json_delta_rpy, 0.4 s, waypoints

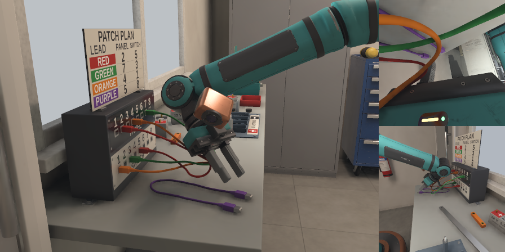R 516 71 48, -54 52 -67, -69 -72 0, 33. Camera 526 750 349, 11 -95 -27, -99 -11 -2

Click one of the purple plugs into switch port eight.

{"arm": {"position": {"x": -13.2, "y": 12.9, "z": -29.0}, "rotation": {"roll": -0.4, "pitch": -0.3, "yaw": 0.0}}}
